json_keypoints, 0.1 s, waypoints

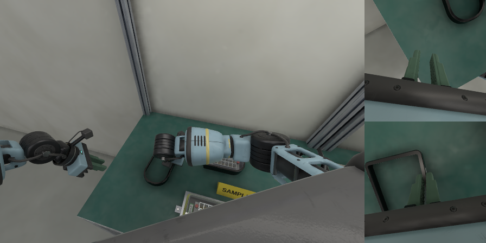R 462 -77 30, 26 -17 -95, -59 -81 -1, 6. L 466 198 119, 14 -40 -91, -95 -33 -1, 20. Base. Head -15 46. Camera 110 -21 649, 67 -18 -72, -26 -97 0
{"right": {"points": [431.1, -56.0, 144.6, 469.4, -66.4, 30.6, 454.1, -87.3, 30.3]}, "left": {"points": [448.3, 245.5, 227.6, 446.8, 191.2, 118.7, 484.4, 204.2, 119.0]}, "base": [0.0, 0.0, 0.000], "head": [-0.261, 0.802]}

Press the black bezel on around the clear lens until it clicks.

{"right": {"points": [430.9, -56.4, 144.8, 467.6, -68.9, 30.8, 455.9, -85.1, 30.6]}, "left": {"points": [447.6, 244.6, 227.5, 446.1, 190.4, 118.6, 483.6, 203.4, 118.9]}, "head": [-0.248, 0.802]}
